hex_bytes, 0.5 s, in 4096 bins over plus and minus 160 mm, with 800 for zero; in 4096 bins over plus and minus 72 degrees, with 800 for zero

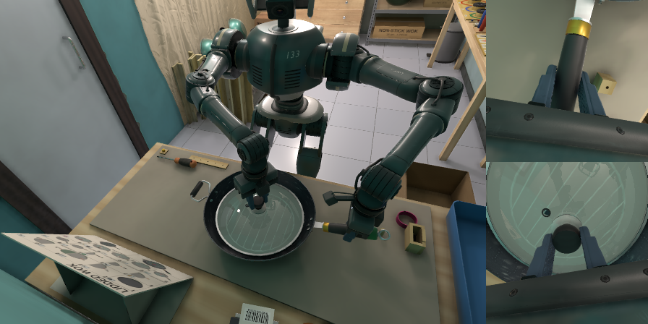R -18 620 468, 0 100 0, 88 0 48, 35. L 219 639 367, -11 99 6, 39 -1 92, 30. Base. Camera 748, -7 69 72, 100 10 0

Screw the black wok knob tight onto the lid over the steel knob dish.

7FC8098007F47FCB42FEF800800800800800800C60800800800
